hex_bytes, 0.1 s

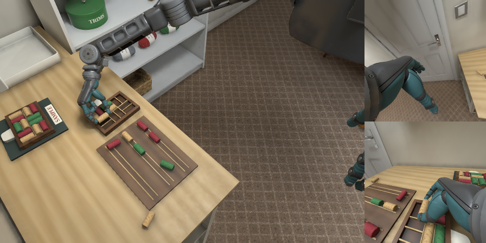R -307 768 570, 45 78 -43, -67 -3 -74, 27, tips 15 17 124, 15 74 125, 7 45 63, -11 43 55. L 274 363 201, -12 99 1, 35 3 94, 96, tips 15 12 123, 21 -106 124, 4 -106 125, -13 -107 122. Base. Camera 817, 0 82 58, 100 1 0

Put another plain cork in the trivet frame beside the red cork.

7E17FC8248087F5807E09800800800800800800800800800800800800800800800800800800000800800800800800800800800800800800800800800800
